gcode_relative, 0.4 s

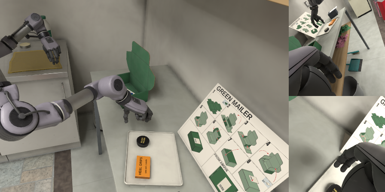R 427 -551 106, 0 0 -100, 81 -59 0, 73, tips 15 2 124, 24 90 125, 5 91 126, -11 40 66, -27 38 59. L 442 135 129, 1 -10 -99, 5 99 -10, 36, tips 15 -21 124, 23 -72 125, 5 -72 125, -11 -40 66, -27 -38 60. Base. Camera -92 -976 722, 65 49 -59, 64 -77 7

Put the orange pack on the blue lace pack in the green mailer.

T1 G91 G1 X-58.1 Y-73.4 Z-13.9 A0.1 B0.0 C-8.3 S72.9
T2 G91 G1 X0.0 Y0.0 Z0.0 A0.0 B0.0 C0.0 S35.8
